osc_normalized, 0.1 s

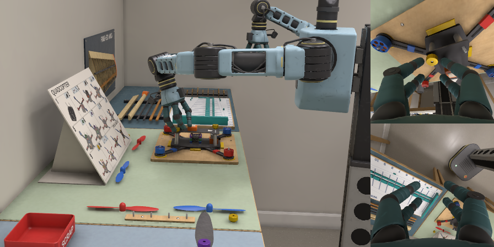R 326 -424 254, 0 0 -100, -70 71 0, 42, tips 19 -29 131, 19 29 131, -19 29 131, -19 -29 131. L 491 51 88, -37 4 -93, -13 -99 0, 28, tips 18 22 131, 19 -22 131, -19 -23 131, -19 23 131. Base. Camera 9 1534 509, 29 -92 -26, -95 -31 2

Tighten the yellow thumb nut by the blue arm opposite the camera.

[0.000, 0.000, 0.000, 0.000, 0.000, 0.000, 0.25, 0.000, 0.000, 0.000, 0.000, 0.000, 0.000, 0.000, 0.000, 0.000, 0.000, 0.000, 0.000, 0.005, -0.003, 0.006, 0.000, 0.000, 0.028, 0.49, 0.000, 0.000, 0.000, 0.000, 0.000, 0.000, 0.000, 0.000, 0.000, 0.000, 0.000, 0.000, 0.000, 0.000, 0.000]
